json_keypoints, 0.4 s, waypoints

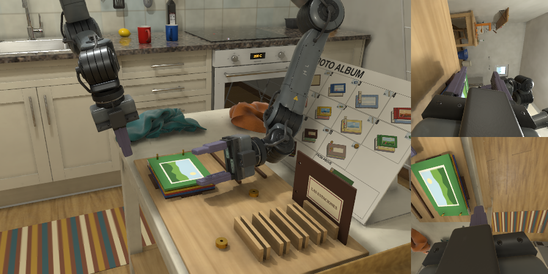R 308 -39 907, -6 20 -98, 33 -92 -21, 0. L 394 136 905, 46 -89 -2, -23 -14 96, 58. Base. Camera 1111 114 1283, -92 4 -40, 4 100 1
{"right": {"points": [315.5, -62.6, 1024.2, 304.6, -29.9, 908.8, 311.1, -48.3, 904.7]}, "left": {"points": [339.4, 242.1, 907.0, 385.6, 130.2, 942.6, 403.3, 140.8, 867.4]}, "base": [0.0, 0.0, 0.000]}

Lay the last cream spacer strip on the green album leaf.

{"right": {"points": [315.2, -62.3, 1023.9, 304.5, -29.7, 908.5, 310.9, -48.2, 904.4]}, "left": {"points": [331.5, 257.8, 948.7, 386.1, 149.3, 944.9, 392.4, 160.4, 909.1]}, "base": [0.2, -0.4, 0.000]}
